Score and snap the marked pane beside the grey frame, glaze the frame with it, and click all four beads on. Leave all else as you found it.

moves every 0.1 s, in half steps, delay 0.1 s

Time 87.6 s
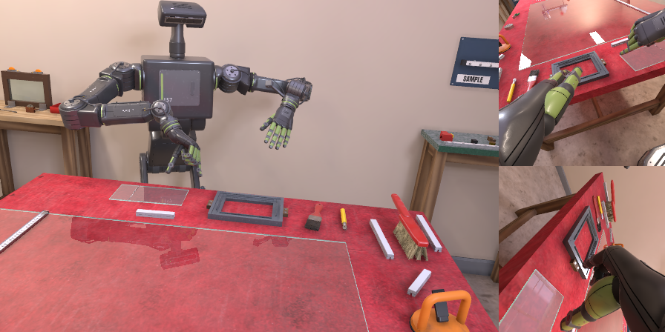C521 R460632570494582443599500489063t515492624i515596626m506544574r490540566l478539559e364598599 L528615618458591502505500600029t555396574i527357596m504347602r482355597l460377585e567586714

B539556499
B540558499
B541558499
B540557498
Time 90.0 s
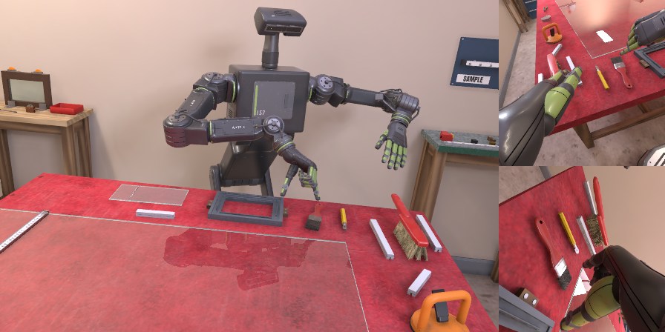C521 R548632540493582443599500488063t515492624i515597626m506544574r490540566l478539559e452598571 L616615587458591503507500600029t555396574i527357596m504347602r482355597l460377585e656586683

R540496492504502500500t500512499i500494499
R562498485505502498500t500511498i500493499
R575504483507502499500t500508493i500492490
R579510483510504498500t501511486i500489484
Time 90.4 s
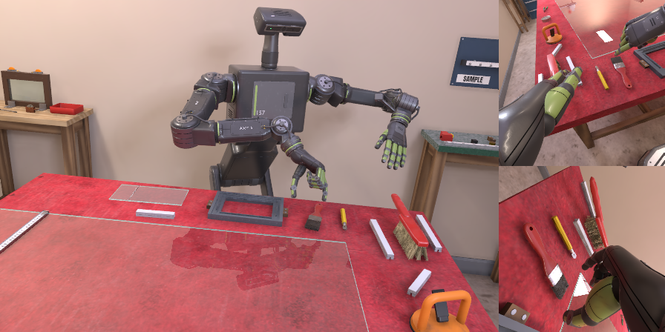C521 R558633537493584446599500487047t515505623i515590625m506544574r490540566l478539559e465598568 L617615587458591503507500600029t555396574i527357596m504347602r482355597l460377585e656586683

R579516483508504497500t501510485i501490484
R576522483508502497500t501511489i501491491
R572526483507502499500t500509497i501492498m500500499r500500499l501500499
R557524487505502498500t500501498i500498499m500499500r499500500l501500500
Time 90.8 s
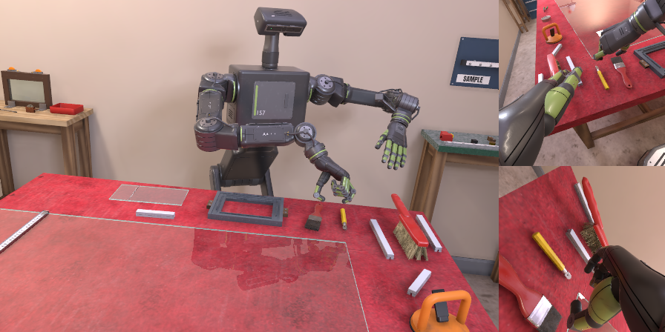C521 R575637533492588453599500484027t516518608i516575608m506544574r490540566l478539559e483599569 L617615587458591503507500600029t555396574i527357596m504347602r482355597l460377585e656586683

R540520492504502497500t500506497i501494497m500500499
R521512495t500500498i500500499m500500501
hold
Rr501500500
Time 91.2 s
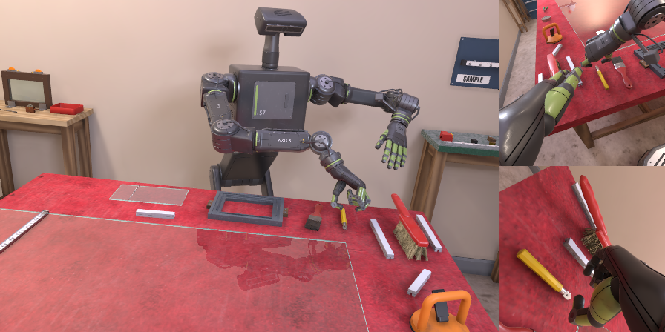C521 R584641531492589456599500483020t516522606i517571607m506544574r489540566l479539559e490600570 L617615587458591503507500600029t555396574i527357596m504347602r482355597l460377585e656586683

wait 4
R497496501
hold
hold
hold
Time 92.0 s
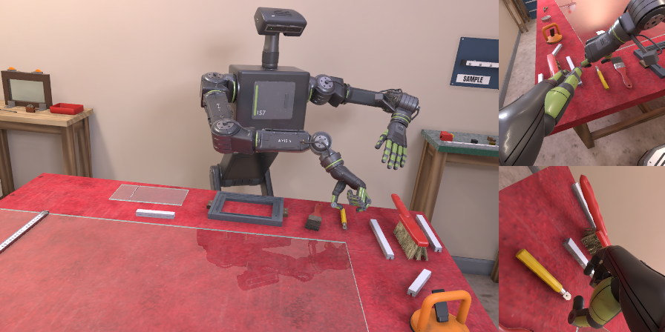C521 R583641531493589455599500483022t516521606i517573607m506544575r491540566l479539559e489600570 L616615587458591503507500600029t555396574i527357596m504347602r482355597l460377585e656586683

R490520506
R484544510500498500500e487518502
R485552510 L497498501
R490544506
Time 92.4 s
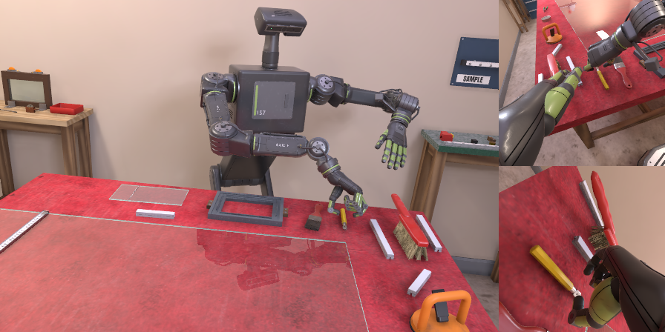C521 R581649532493589455599500484022t516521606i517573607m506544575r491540566l479539559e487603571 L616615587458591503507500600029t555396574i527357596m504347602r482355597l460377585e656586683

R495534504
R496520503
R499508502
R496504503i500501501
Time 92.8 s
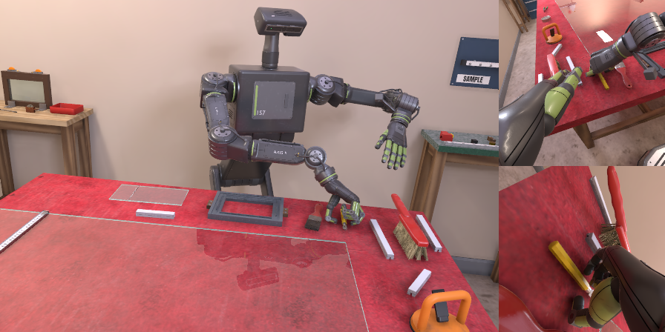C521 R581654532493589455599499484022t516521606i517572607m506544575r491540566l479539559e487606572 L616615587458591503507500600029t555396574i527357596m504347602r482355597l460377585e656586683

hold
Rt501500501
Rt501505501i500496501
R500504500
R501502498i501495500
R499502497i501496500
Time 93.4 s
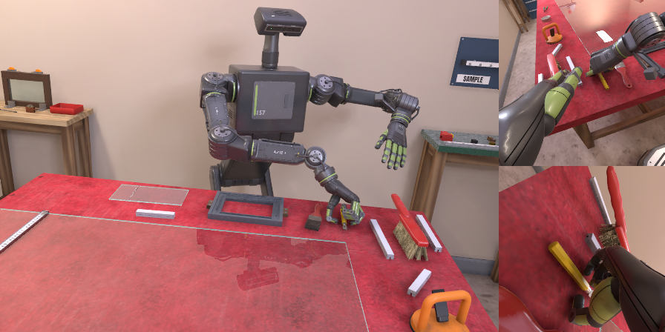C521 R581653532493589455599499484018t516524606i517570607m506544575r491540566l479539559e487606572 L616615587458591503507500600029t555396574i527357596m504347602r482355597l460377585e656586683

R499502497t501502500
hold
Rt501499500
Rt500504499i500495499m500500498r500500498l500500499
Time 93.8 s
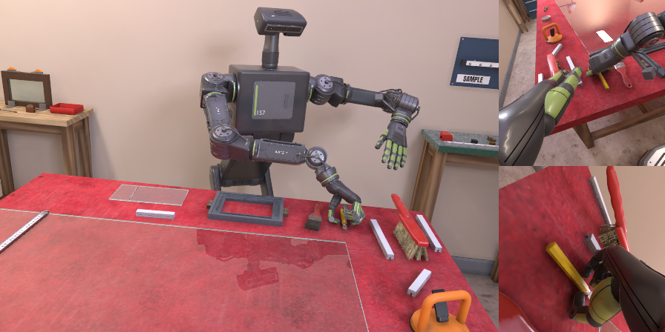C521 R582653532493589455599500484014t517526606i518567607m506544575r491540566l479539559e488606572 L617615587458591503507500600029t555396574i527357596m504347602r482355597l460377585e656586682

Rt501508497i501491497m500500497r500500497l500500497
Rt501510496i502490496m500500497
Rt501508497i501492497m500500497r500500497l501500497
Rt501506499i501494499m500500497r500500497
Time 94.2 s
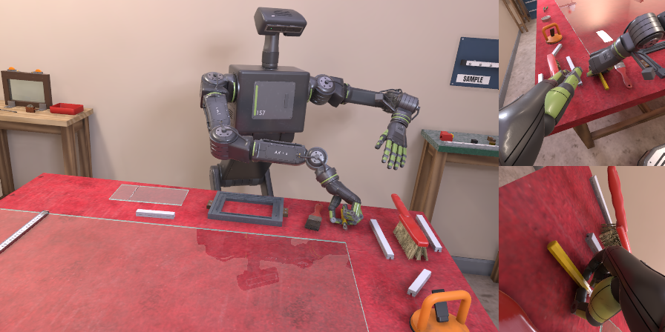C521 R582654532493589455599500484004t517533604i519559604m506544571r491540563l479539556e488606572 L617615587458591503507500600029t555396574i527357596m504347602r482355597l460377585e656586683

Rt501506499m500500497l500500498
Rt501507498i501492498m500500497r499500497l500500498
R497498501t501509497i501491497m500500497l500500498 L496498500
R497496501i502490496m500500497r500501497l500501498 L483500493496502498500
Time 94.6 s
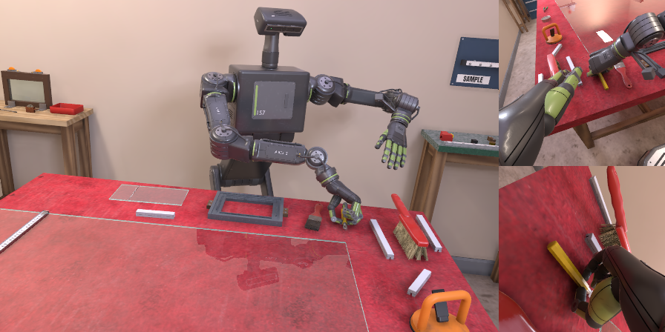C521 R582654532493589455599500484002t518534605i518559606m506544567r490540559l479540554e488606572 L616615587458591503507500600029t555396574i527357596m504347602r482355597l460377585e656586682

R497490501t501509496m500500497l500501498 L467500485493504496500
R497470501t501508496i502491496m500500497r500501498 L450502479489506494500
R496448500501502498500t500505498i500495498m500501498r500501498l500501498 L440502473488506494500
R480436503509508491500t500503499i500496498 L435502473486508493500
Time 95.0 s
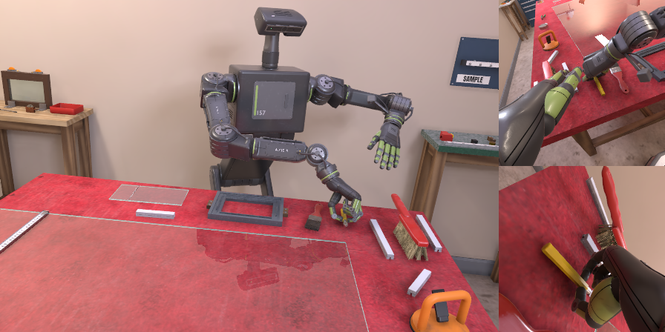C521 R582648532493589456599500483002t518534606i519558607m506544563r490541557l478541552e487603571 L607616583461592498511506599029t555396574i527357596m504347602r482355597l460377585e656591677

R459438506520514483500m500501499r499501499l500501499 L433504472486508493500
R443454506530518477500r499502500 L433504472486508493500
R433474508534522473500t500504498i500495497 L434504470486508493500
R430482509537524472500t501505498i501494497r500501500e419520505 L436504471485506494500
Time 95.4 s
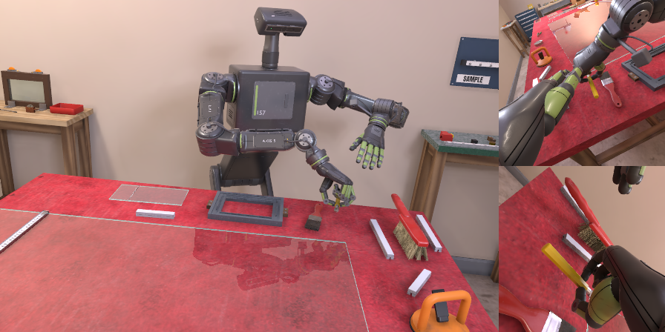C521 R571639534504596474594488469003t517534606i519559607m506545563r490543556l478542551e473604570 L593618576465593491517516597029t555396574i527357596m504347602r482355597l460377585e654598666

R430484509538524470500t501506497i501493496e416518510 L435504473485506494500
R430484509538524470500t501507496i502492495 L435504473486508493500
R430484509538524470500t501508496i502491495 L436504471486508493500
R430484509538524470500t500505498i501494497 L436506471486508493500
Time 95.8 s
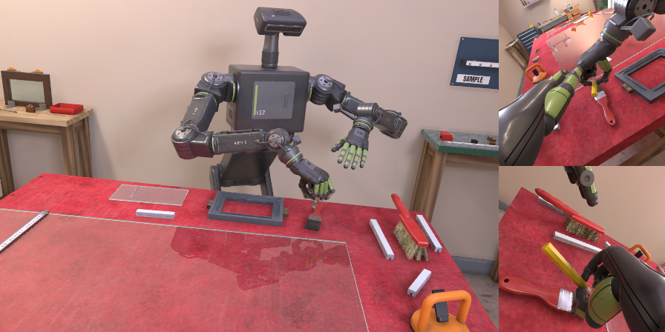C521 R559636537521598495585479451003t518534606i519558607m506545563r490543556l478542551e459607572 L581619570468593483523524594029t555396574i527357596m504347602r482355597l460377585e650604658

R429486510537524472500t500503498i500495497 L435506473486508493500
R429488510538524470500t500503499 L435504473486508493500
R429488510536524469500 L436504471486508493500
R429488510535524471500 L436506471486508493500
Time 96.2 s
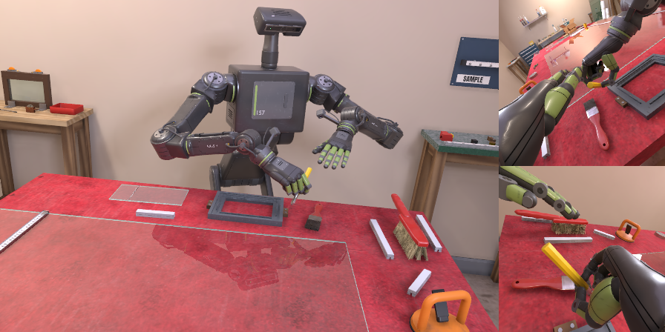C521 R543632540547587516566478428003t517534606i518559607m506545563r490543556l478542551e438612583 L566620563473593475531534589029t555396574i527357596m504347602r482355597l460377585e641612643

R429488510537524472500 L438506472485506494500
R431488511538524470500 L438506472485506494500
R431488511536524469500 L438506472486508493500
R430490513536524469500 L438504472486508493500e460512456
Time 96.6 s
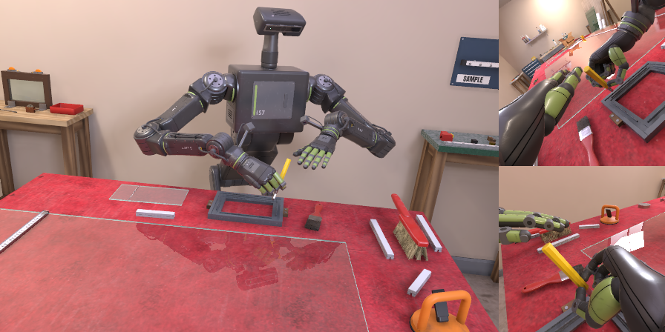C521 R530630543566570526549485414003t517534606i518559607m506545563r490543556l478542551e426612591 L554622557475591467536540584029t555396574i527357596m504347602r482355597l460377585e634617636

R433490512535522471500 L441504474485508494500
R446490512530518477500 L452504479487506495500
R460492511523514483500e464476531 L464502486491504495500
R480496508512508490500 L481500493
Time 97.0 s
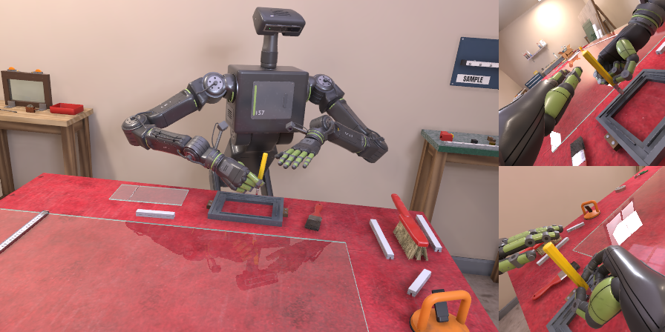C521 R517627546584547528532499405003t517534606i518559607m506545563r490543556l478542551e411607605 L541623551477589459543547577029t555396574i527357596m504347602r482355597l460377585e623620627

hold
hold
hold
hold
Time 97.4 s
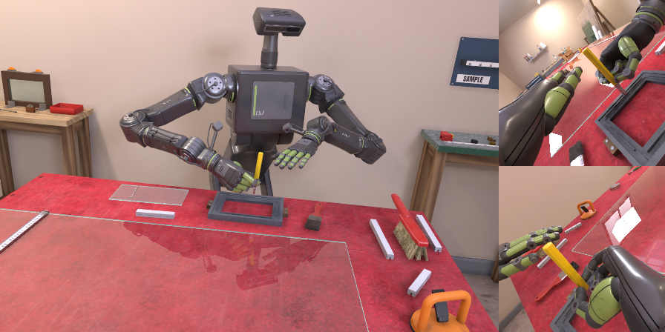C521 R516627546585545528531500405003t517534606i518559607m506545563r490543556l478542551e410607605 L540623551478588459543547577029t555396574i527357596m504347602r482355597l460377585e623620626

hold
L503498504
R503498504 L504498505
hold
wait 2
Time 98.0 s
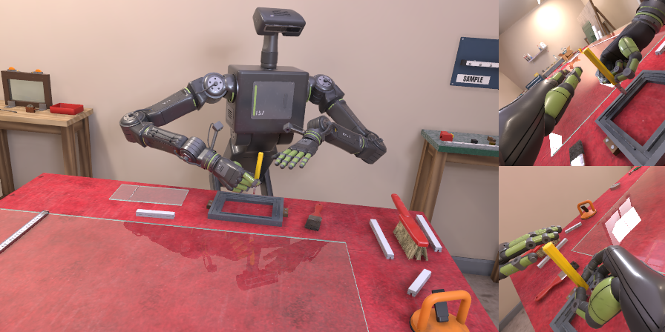C521 R516627546585546528531500405003t517534606i518559607m506545563r490543556l478542551e410607605 L540623551478588459543547577029t555396574i527357596m504347602r482355597l460377585e623620627

B499497497
B494489489
B488477477
B481466465
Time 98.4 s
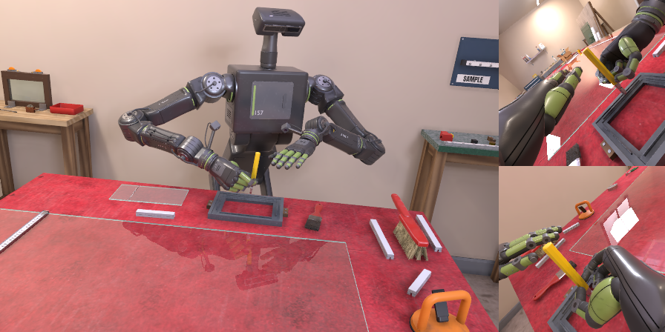C521 R509627547585546525528500404003t517534606i518559607m506545563r490543556l478542551e403607610 L533623551476588460545547576029t555396574i527357596m504347602r482355597l460377585e616620624

B476457455
R492498503 B472451448
B470447444
B470446443
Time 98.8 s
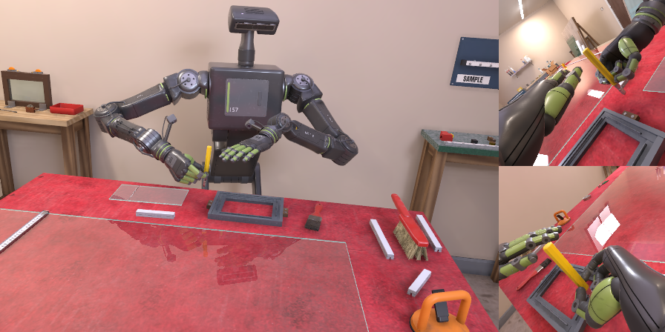C521 R466627557588546512513500401003t517534606i518559607m506545563r490543556l478542551e372607635 L490623558470588464557547568029t555396574i527357596m504347602r482355597l460377585e586620617

B471448445
B473453450
B477460457
B483469467
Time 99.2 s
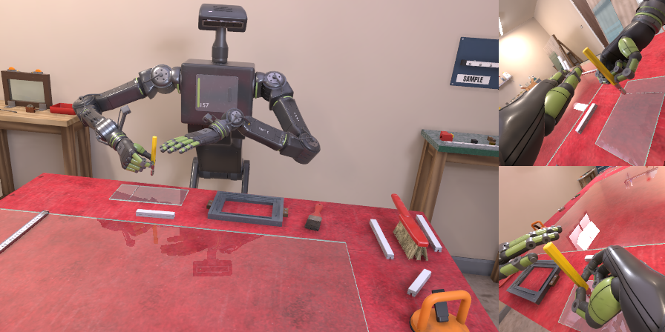C521 R426627574589545498498500400003t517534606i518559607m506545563r490543556l478542551e346607664 L450623570466589469566547559029t555396574i527357596m504347602r482355597l460377585e554620614

B489480478
B495491491
hold
hold
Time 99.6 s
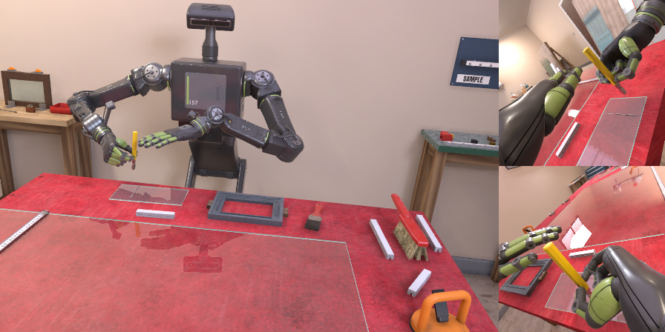C521 R417627579589546494494500400003t517534606i518559607m506545563r490543556l478542551e340607672 L441623574464588470568547556029t555396574i527357596m504347602r482355597l460377585e546620614

hold
hold
hold
hold
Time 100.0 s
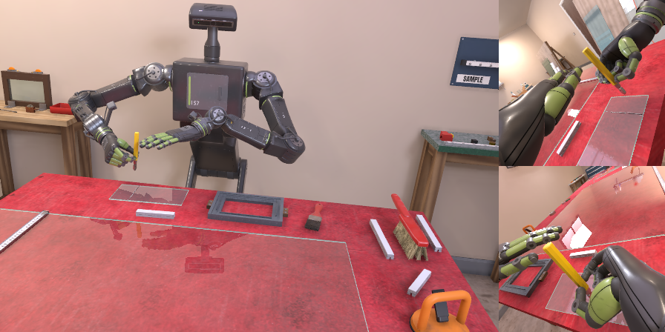C521 R417627578589546494494500400003t517534606i518559607m506545563r490543556l478542551e340607672 L441623574464588470568547556029t555396574i527357596m504347602r482355597l460377585e546620614

hold
hold
R502532504
R501562508
